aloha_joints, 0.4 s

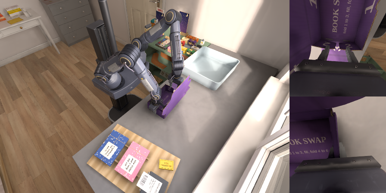R joints -20 55 -14 105 -20 27 32, 441 -112 19, 0 0 -100, -5 -100 0, 9. L joints 1 44 15 105 -45 45 -46, 456 130 89, 1 0 -100, -100 4 -1, 54. Torso joints 515. Base. Camera 773 -610 953, -41 47 -78, 79 61 -5
[0.019, 0.774, 0.256, 1.825, -0.793, 0.783, -0.801, 0.49, -0.349, 0.952, -0.238, 1.836, -0.347, 0.465, 0.566, 0.08, 0.515, 0.000, 0.000, 0.000]

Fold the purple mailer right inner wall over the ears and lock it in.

[0.022, 0.789, 0.251, 1.823, -0.797, 0.777, -0.803, 0.50, -0.493, 0.960, -0.384, 1.941, -0.395, 0.217, 0.674, 0.07, 0.514, 0.000, 0.000, 0.000]
